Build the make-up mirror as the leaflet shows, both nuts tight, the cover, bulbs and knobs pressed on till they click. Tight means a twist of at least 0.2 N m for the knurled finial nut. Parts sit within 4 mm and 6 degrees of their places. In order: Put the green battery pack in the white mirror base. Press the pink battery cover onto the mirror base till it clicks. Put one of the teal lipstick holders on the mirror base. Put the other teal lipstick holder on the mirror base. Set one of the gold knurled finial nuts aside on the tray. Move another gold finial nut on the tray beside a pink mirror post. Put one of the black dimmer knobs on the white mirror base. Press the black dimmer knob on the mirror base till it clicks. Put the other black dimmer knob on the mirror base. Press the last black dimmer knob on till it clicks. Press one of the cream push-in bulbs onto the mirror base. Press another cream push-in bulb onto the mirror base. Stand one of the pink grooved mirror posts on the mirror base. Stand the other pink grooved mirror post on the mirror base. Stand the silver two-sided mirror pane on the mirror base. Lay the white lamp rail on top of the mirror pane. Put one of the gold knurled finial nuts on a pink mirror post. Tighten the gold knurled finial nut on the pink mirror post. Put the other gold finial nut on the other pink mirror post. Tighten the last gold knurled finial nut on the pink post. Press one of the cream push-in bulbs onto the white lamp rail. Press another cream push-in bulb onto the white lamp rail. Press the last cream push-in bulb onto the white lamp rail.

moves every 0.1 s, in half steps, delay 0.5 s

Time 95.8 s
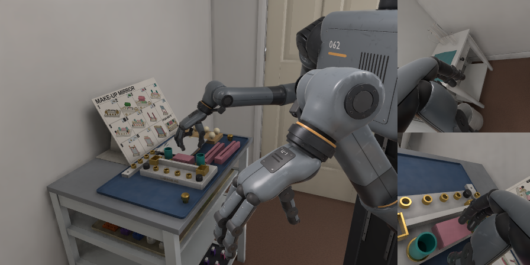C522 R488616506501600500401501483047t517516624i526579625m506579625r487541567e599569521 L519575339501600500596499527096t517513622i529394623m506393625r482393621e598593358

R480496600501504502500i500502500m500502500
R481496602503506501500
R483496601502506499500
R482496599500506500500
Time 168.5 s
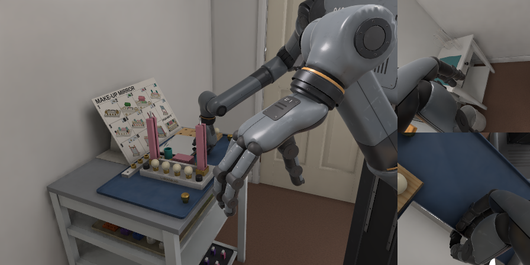C522 R496633532437571531564570469021t517527624i525566625m506564624r487540567e586542531 L519557339501600500596499527096t517513622i529394623m506393625r482393621e598575358

R492508507t500507500i499494500m500497501
R496508505t500507500i499494500m500497501
Rt500502500i499493500m500496501
R499506503t500501499i500498499m500496500
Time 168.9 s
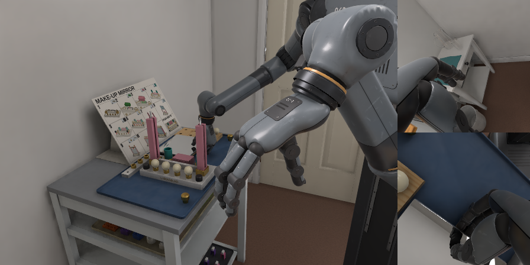C522 R494633532437571531564570469022t517527624i525566625m506564624r487540567e584542530 L519557339501600500596499527096t517513622i529394623m506393625r482393621e598575358

R498506501i500499499m500495500
Rm500494500
Rm500495500
Rt500508498i500496499m500499498r500500499
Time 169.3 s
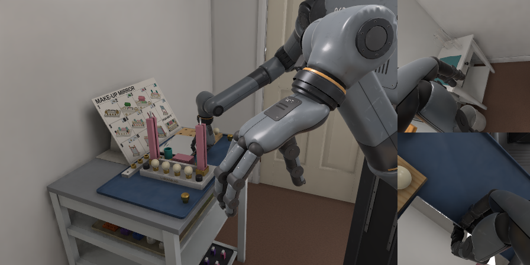C522 R493634533437571531564570469013t517531625i525561626m506560625r487540567e583542530 L519557339501600500596499527096t517513622i529394623m506393625r482393621e598575358

R498502501t501510498i500495499m500499498r500500497
R508500498
R517496493r500500497
R520486491m500496498r500500497
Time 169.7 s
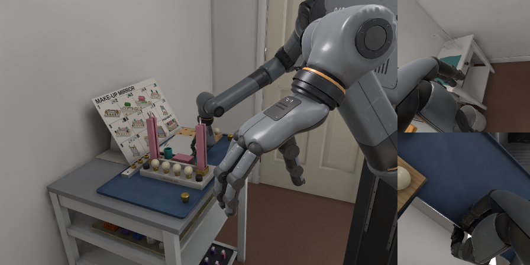C522 R493634533437571531564570470012t517529624i525561625m506555626r487540567e584543530 L519557339501600500596499527096t517513622i529394623m506393625r482393621e598575358

R515470494t501509498e520486507
R500452500t501510497i500495498m500494497r500501498e511480510
R487440505t501510497i500495498m500493497r500501498e499474514
R477438511t501509498m500493497r500501498e490474515
R471446515t501510497i500496499m500493497r500501497
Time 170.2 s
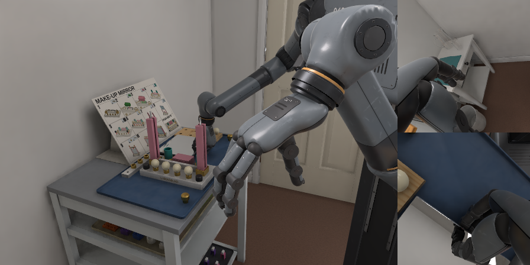C522 R495634532437571531564571470010t517531624i525559625m506557625r487540564e585542530 L519557339501600500596499527096t517513622i529394623m506393625r482393621e598575358

R477460511
R483472507t501510497m500493497r500501498
R492486502i500497499r500501498
R497494499t501511497
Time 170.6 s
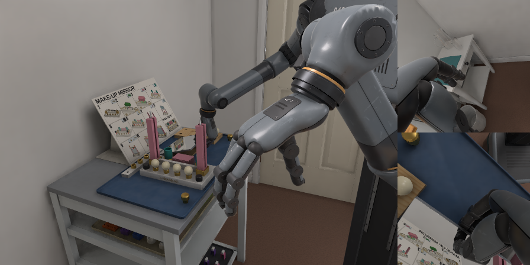C522 R495624532437571531564571470004t517535623i524556624m506556624r487541561e587538533 L519557339501600500596499527096t517513622i529394623m506393625r482393621e598575358

hold
R500498500
R500496500t501515495i500495499m500491496
R501486497t502518493i499493498m500490495r500499502
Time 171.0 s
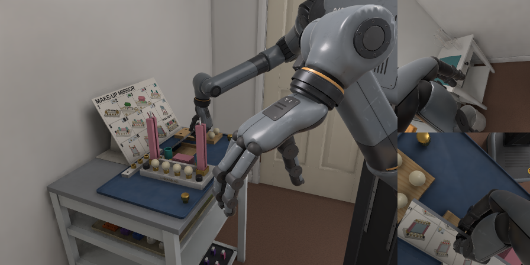C522 R490615535437571531564570470002t517536623i524555623m506554624r487542558e585534535 L519557340501600500596499527096t517513622i529394623m506393625r482393621e598575358

R499472494498502501500t502520492i499492497m500488494
R496452486495508499500t503521492i499492497m500488494r500499502
R494434478490516499500t503522491i499492497m500488494
R489418469484526496500t503524490i499491496r500500501
R487404461478536494500
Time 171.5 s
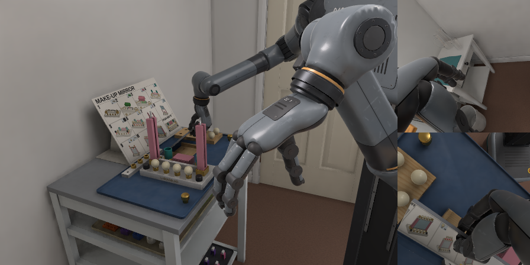C522 R490614535437571531564570470002t517536623i524555624m506554624r486543556e585534535 L519557340501600500596499527096t517513622i529394623m506393625r482393621e598575358

R485398458475540494500t502526489i499490496m500488494e476504498
R485398458475542494500e472508496
R485398458475544494500t503528488i499489496
R485400455474544492500
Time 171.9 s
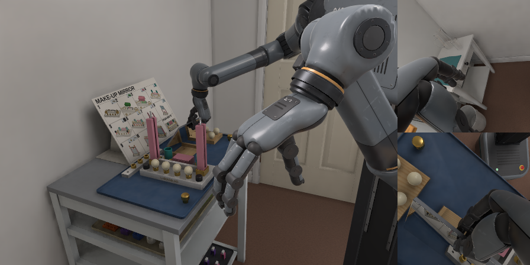C522 R489604532439573532562569463001t517536623i524554624m506553623r487542559e585531536 L519557340501600500596499527096t517513622i529394623m506393625r482393621e598575358

R483404452473546493500t503529486i499488495m500487492r500500499
R481406448471548494500
R482414446470548492500t503531485i499487494m500486492
R481422444470548492500
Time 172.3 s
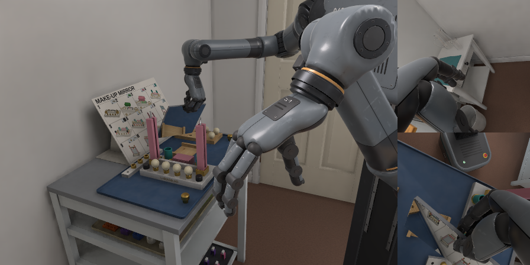C522 R487583523453581535550557435001t517536623i524554624m506552623r487542559e580531536 L519557340501600500596499527096t517513622i529394623m506393625r482393621e598575358

R481430444470548492500t504532484i499486494m500485492
R482436441470548492500t504533484m500484491
R482442441471548494500t504534482i499485493r500501499
R484448445473546493500
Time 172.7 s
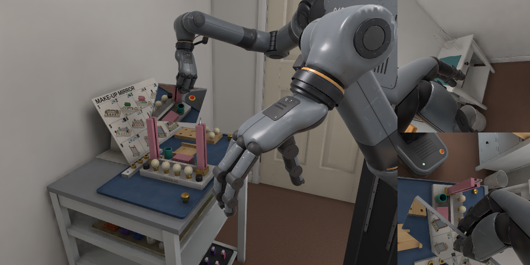C522 R483563513469590531526539412000t517536623i524554624m506552623r487542559e572531535 L519557340501600500596499527096t517513622i529394623m506393625r482393621e598575358

R486470453476538495500t504535481i499484492m500483489
R489496465482528497500
R493514481490516499500t505536481i499483492m500482489
R499522494t505537480r500500499
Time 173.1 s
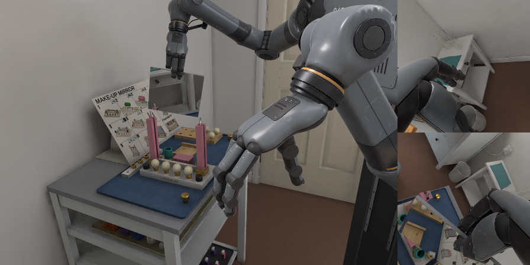C522 R480547500484597519492518402000t517537623i524554624m506553624r487542558e564531533 L519557340501600500596499527096t517513622i529394623m506393625r482393621e598575358

R502516499i499482491m500481488
hold
R502498499500500500500
hold
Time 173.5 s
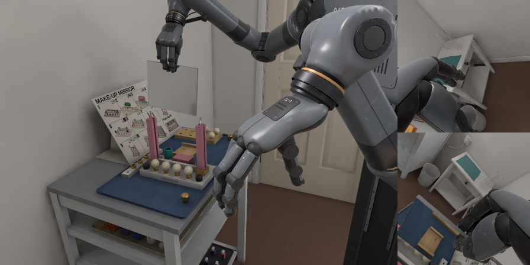C522 R476542488492600505463502407000t517537623i524554624m506553624r486543557e562534531 L519557339501600500596499527096t517513622i529394623m506393625r482393621e598575358

R500498500500498500500
R501506497498488501500
R500514496497482502500
R500518496498486501500
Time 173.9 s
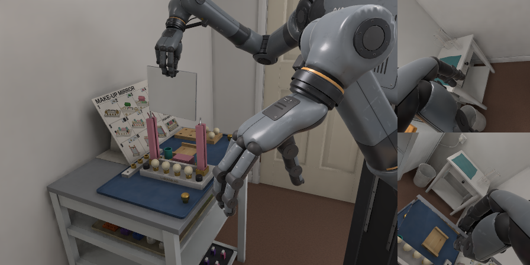C522 R476545488492600504462501408000t517537623i524554624m506553624r486543557e563535531 L519557340501600500596499527096t517513622i529394623m506393625r482393621e598575358

R500518496
R501512495
R503506498
R508500498
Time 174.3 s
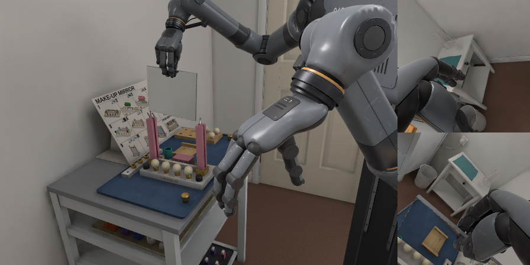C522 R476545488492600503465500406000t517537623i524554624m506553624r486543557e562535531 L519557340501600500596499527096t517513622i529394623m506393625r482393621e598575358

R513498495
R513498499
R509496504
R506498506
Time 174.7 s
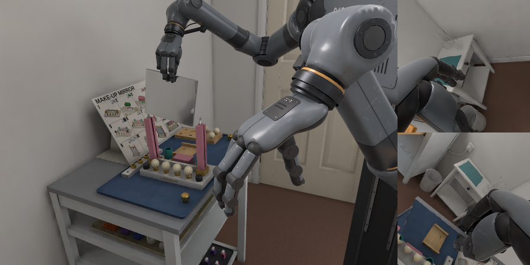C522 R476549487491600502471499404000t517537623i524554624m506553624r486543557e562537530 L519557339501600500596499527096t517513622i529394623m506393625r482393621e598575358

R504500507
R506498503500502500500
R511498496
R512498493500504500500
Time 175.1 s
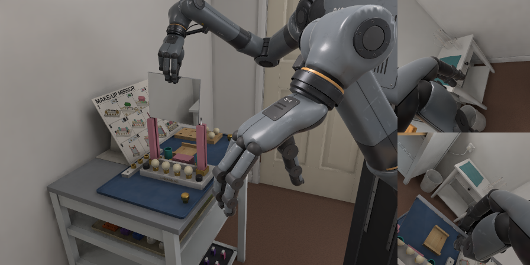C522 R478549486491600502471499404000t517537623i524554624m506553624r486543557e564538530 L519557340501600500596499527096t517513622i529394623m506393625r482393621e598575358

R509500495499508498500
R500504500497506495500
R489506504497502490500
R485506506497500490500
